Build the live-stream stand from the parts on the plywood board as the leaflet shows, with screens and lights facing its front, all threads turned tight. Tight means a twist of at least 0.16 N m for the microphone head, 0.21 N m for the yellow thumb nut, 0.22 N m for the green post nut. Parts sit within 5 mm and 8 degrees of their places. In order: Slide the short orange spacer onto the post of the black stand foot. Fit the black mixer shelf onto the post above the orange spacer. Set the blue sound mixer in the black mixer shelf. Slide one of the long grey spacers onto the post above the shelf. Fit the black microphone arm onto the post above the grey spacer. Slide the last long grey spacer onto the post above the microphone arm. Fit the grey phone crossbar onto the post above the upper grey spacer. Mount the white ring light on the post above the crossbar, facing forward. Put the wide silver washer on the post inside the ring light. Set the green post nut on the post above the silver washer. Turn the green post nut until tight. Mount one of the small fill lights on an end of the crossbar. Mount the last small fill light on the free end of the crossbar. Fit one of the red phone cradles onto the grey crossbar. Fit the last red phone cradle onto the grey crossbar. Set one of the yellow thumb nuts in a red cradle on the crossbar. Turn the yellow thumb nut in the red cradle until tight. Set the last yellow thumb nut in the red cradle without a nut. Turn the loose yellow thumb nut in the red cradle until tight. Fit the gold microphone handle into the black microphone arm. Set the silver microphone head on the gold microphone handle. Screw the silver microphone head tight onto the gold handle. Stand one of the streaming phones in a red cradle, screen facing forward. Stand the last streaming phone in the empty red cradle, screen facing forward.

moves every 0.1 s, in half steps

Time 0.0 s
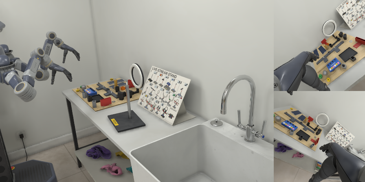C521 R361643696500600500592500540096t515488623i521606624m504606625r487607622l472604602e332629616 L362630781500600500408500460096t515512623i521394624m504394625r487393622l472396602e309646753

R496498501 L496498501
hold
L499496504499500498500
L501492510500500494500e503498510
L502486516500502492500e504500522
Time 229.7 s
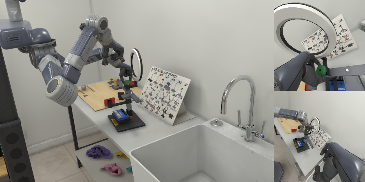C521 R461584561486598510557500582023t516520607i517574607m506543574r490540566l478539559e421587489 L472639658500600500420500440018t516476624i516431625m506456569r490459561l479461556e384614676

L498500499498608499500t499488497i501513497m500500497r500500497l500500498
L496500499498606499500t499490498i501511498m501500497l500500498
L496498501498604501500t500493498i501508498m501500497r500499497l500499498
L496498501498602501500t500495499i501507499l500499498
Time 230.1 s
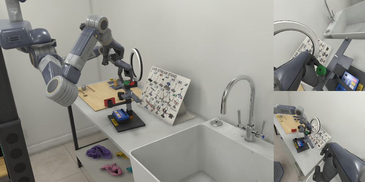C521 R461584561486598510557500582023t516520607i517574607m506543574r490540566l478539559e421587489 L472639658500600500400500507018t515476624i515430625m506456566r490460559l479460553e376614686

L498498501498600499500t500497499i501504499r500500499l500500499
L496498501498600501500t500499500i500501500m500500501r500501501l500501501
L496498501498594501500t499500500i500499500
L498498501498558499500t500502500i500498500
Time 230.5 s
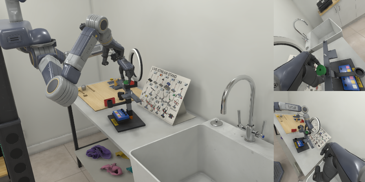C521 R461584561486598510557500582023t516520607i517574607m506543574r490540566l478539559e421587488 L472639658500600500439500579020t516477624i515429626m507456565r490460558l478461553e384605687

L498496501498520499500t499503500i500497500
Lt499505500i500495500m499500501r500500501l501500501
Lt499505500m499500505r500500502l500500502
L496500501i500497500m500500506r500499504
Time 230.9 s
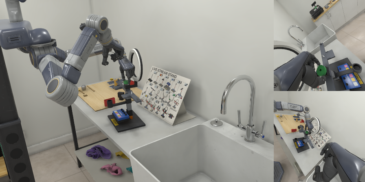C521 R461584561486598510557500582023t516520607i517574607m506543574r490540566l478539559e421587488 L472639658500600499446501584027t515482624i515424625m506456567r491460559l479461554e385604686

Lm500500506r500499504l500500502
L496502501m500500504r500500504
L497502503m500500503r500501503l500500502
Lr499500502l500500502
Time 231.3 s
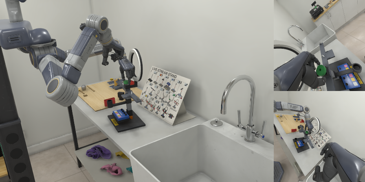C521 R461584561486598510557500582023t516520607i517574607m506543574r490540566l478539559e421587488 L472639658500600499446501584029t515484624i515423625m506456573r491460564l478461556e385604686

Lr499500502
Ll500500502
Lr500500501
L496500501502476501500e486508510
L496500499502434501500l501500501e462542504
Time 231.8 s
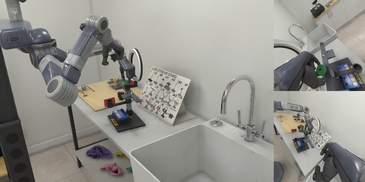C521 R461584561486598510557500582023t516520607i517574607m506543574r490540566l478539559e421587488 L472639659499600500440500580029t515484624i515423625m506456574r490460566l478461559e384604687

L493500498500406500500e454572477
L496498499499398498500
L498498501499396498500
L498498501502394499500
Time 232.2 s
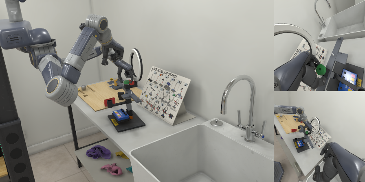C521 R461584561486598510557500582023t516520607i517574607m506543574r490540566l478539559e421587488 L471639659500600499402500518029t515484624i515423625m506456574r490460566l479461560e376617682

L498500499502394499500
L500498500502392499500
L498498501501390502500
L498498501501390502500
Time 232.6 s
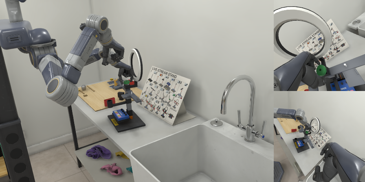C521 R461584561486598510557500582023t516520607i517574607m506543574r490540566l478539559e421587489 L472639658500600499420500440029t515484624i515423625m506456574r490460566l479461560e383618672

L498498501502390501500t500495500i500505500
L496498499502390501500
L495498497502404501500t500495500i500505500
L495498497502446501500t501500500i500501500
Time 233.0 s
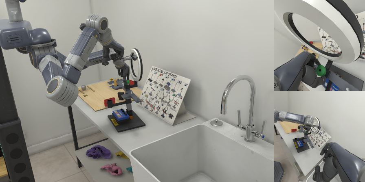C521 R461584560486598510557500582023t516520607i517574607m506543574r490540566l478539559e421587489 L472639658501600500487500401023t515480624i515427626m506456574r490460566l479461560e396609658

Lt501496499i501506499m500500499r500500499l500500499
L495498504500500500500t500501500i500501500m499500500r500500499l500501500
L495498504500516500500t500499500i500502500r501500500l500501500
L496500501500556500500t500494500i500506499m500500499r500500499l500500499e470528541
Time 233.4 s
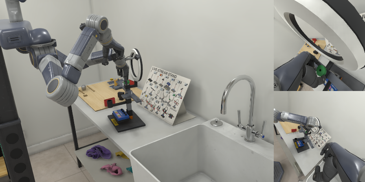C521 R461584561486598510557500582023t516520607i517574607m506543574r490540566l478539559e421587489 L471639659500600500489500401022t515480624i515429625m506457574r490460566l479461559e396608657

L498500501500592500500t500488498i501512497m501500497r500500497l501500497
L496500501498606501500t500486497i501513496
L496500501498610501500t500485497i502514497m500500497r500500497l501499497e437536563
L496498499500610500500m500500497r500500497l501499497
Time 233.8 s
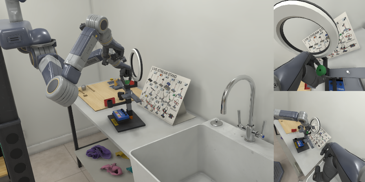C521 R461584561486598510557500582023t516520607i517574607m506543574r490540566l478539559e421587489 L472639658500600500424500435019t516477624i515431625m507456571r490460563l479461556e384617671

L496498499499610498500m500500497
L496498501498608499500t499488498m500500497r500500497l500500498
L496500501498606499500t499490498i501512497m500500497r500500497l500500498e483486544
L496500501499606498500t499493499i501511498m500500497
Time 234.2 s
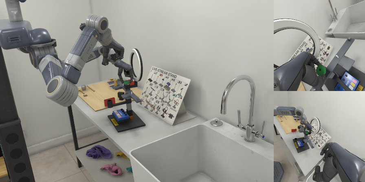C521 R461584561486598510557500582023t516520607i517574607m506543574r490540566l478539559e421587488 L472639658500600500401500511018t516476624i515430625m507456567r490460559l479460553e376618681

L497498503500606500500t500495499i501507499
L497498503498606501500t500498500i501503500m500500501r500500501
L497498503496600499500t500501500i501500500m500500502l500500501
L497498503498564499500t500502500i500498500
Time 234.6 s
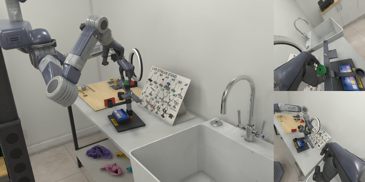C521 R461584561486598510557500582023t516520607i517574607m506543574r490540566l478539559e421587488 L472639658500600500437500578020t516477625i515428626m507456566r490460559l479460553e384608684

L496498501498516501500t499503500i500497500
L496500499498462501500t500504500i500497500
L494500502500418500500t499505500i500496500m500500503r500500502l500500502
L494498500500398500500m500500505r500501503l501501503
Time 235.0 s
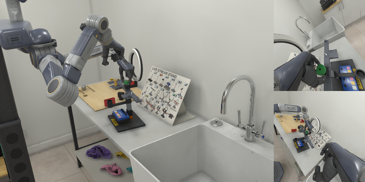C521 R461584561486598510557500582023t516520607i517574607m506543574r490540566l478539559e421587488 L471640659499600500422500563026t516481625i515425626m507456568r490460560l479460554e380612684

L498496499500396500500m500500506r500500502l501502503
L499498498500396500500r500500502l500501503
L499500498500396500500r500500502l500500502
L498500501502394499500m500500501e527502463
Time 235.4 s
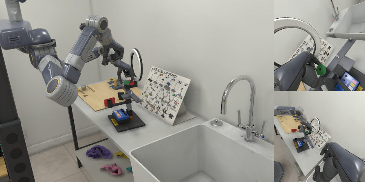C521 R461584561486598510557500582023t516520607i517574607m506543574r490540566l478539559e421587489 L471639658500600499401500488029t515484625i515423626m507456573r491460563l479462557e377619679

L498498501502390501500r500500502l500500501
L498498501502388501500l500500501
L498498501502390499500t500498500i500503500r499499502l500499502
L498500501501390502500t500495500i500506500l500499501e569452433
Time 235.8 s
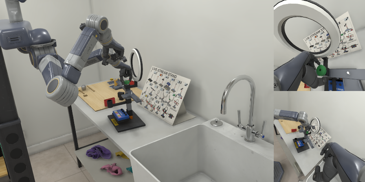C521 R461584561486598510557500582023t516520607i517574607m506543574r490540566l478539559e421587489 L472639659501600499442500419029t515483625i515423626m507457574r490460565l479462559e388616668

L496498499501390502500t500495500i500506500
L495496497502422501500t500495500i500505500
L495498497502468501500t500498499i500503499
Lt500494499i501508498m500500499r500500499l500500499
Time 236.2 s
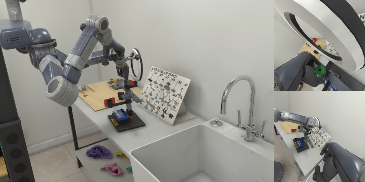C521 R461584560486598510557500582023t516520607i517574607m506543574r490540566l478539559e421587489 L472639658501600501494501400021t515478624i515429626m507457574r490460566l478461559e397607657

Lt500490498i501512497m500500497r500500497l501500497
Lt501488498i502513497
Lt500488498m500500497r500500497
L496498501500514500500t500487497i501512497m500500497r500500497l501500498
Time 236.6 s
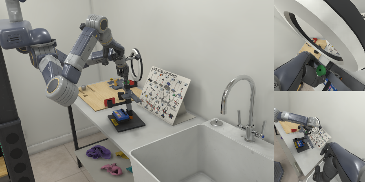C521 R461584561486598510557500582023t516520607i517574607m506543574r490540566l478539559e421587489 L472639658500600501494501400019t516477624i516431625m507456571r490460563l479461557e398607657

L498500501498556501500m500500497l501500498
L499500502498594501500m500500497r500500497l500500498e445546565
L497500503499608498500m500500497r500499497l500500498
L494500502499610498500t501489498i502512498m500500497l500500498
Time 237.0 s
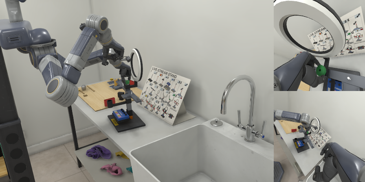C521 R461584561486598510557500582023t516520607i517574607m506543574r490540566l478539559e421587489 L472639658500600500439500421018t516477624i515431625m507456567r490460560l479461554e387615668

L496500501500610500500t500489498m500500497r500499497l500499498e442524560
L496500501500608500500
L496500501498606501500t499491499i502510498m500499498r500499498l500499498
L496500501498606501500t498494499i501508498l500499499
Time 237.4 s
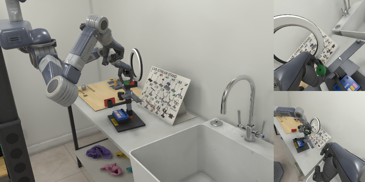C521 R461584561486598510557500582023t516520607i517574607m506543574r490540566l478539559e421587489 L472639658500600501400500491018t516477624i515430626m507456564r490459557l478460552e377618680

L497500503498606501500t498497499i501506499m500499500r500499500
L497500503498604501500t499498499i501504499m500500501l500500501
L497500503498604501500t500499500i501502500
L497498503496600499500t501500500i500499500m500501500r500501500l500501500
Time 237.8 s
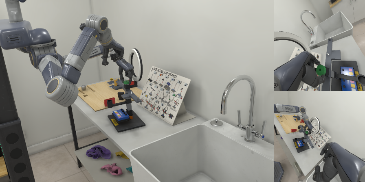C521 R461584560486598510557500582023t516520607i517574607m506543574r490540566l478539559e421587488 L472640658500600501424499565020t516477624i515429625m507456564r490458557l478459552e381611685

L497498503496564499500t500502500i500498500m500500499
L496498501498516501500t500503500i500497500
L494500502501460502500t499504500i500497500
L494500502501416502500t499505500i500495500m500501505r500500503l501500502e453544509
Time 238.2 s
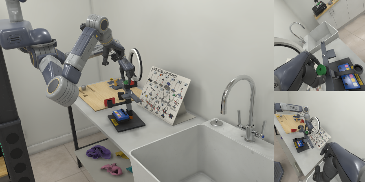C521 R461584561486598510557500582023t516520607i517574607m506543574r490540566l478539559e421587489 L472640659499600500435500576024t516480624i515426626m507456563r490459557l478460552e383608684

L496498499500400500500m500500506r500501504l501501505
L498496499499396498500t499502500i500498500m499500507r500501507
L498498499499396498500m499500506
L500500500500396500500r500499503l500500502
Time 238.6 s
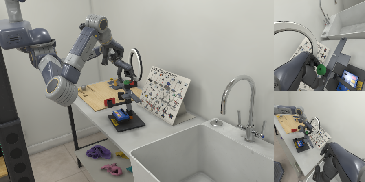C521 R461584561486598510557500582023t516520607i517574607m506543574r490540566l478539559e421587488 L471639659500600499400500508029t515484624i515423626m506456571r490460563l479461557e376617682

L500500500501394502500m500500503r500500502l500500502
L498498501502390501500r500500502
L496498501502388501500l500500502e558476449
L498498501502388501500t500498500i500502500m500500501
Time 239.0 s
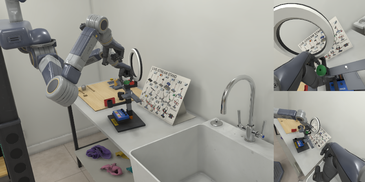C521 R461584561486598510557500582023t516520607i517574607m506543574r490540566l478539559e421587489 L472639658501600499426500433029t515484624i515423626m506456574r490460566l478461559e384616672

L498500501502390501500t500495500i500506500
L496500499501392502500
L496498499501424502500t500496500i500506500l501500500
L496496499502468501500t500498500i500502500
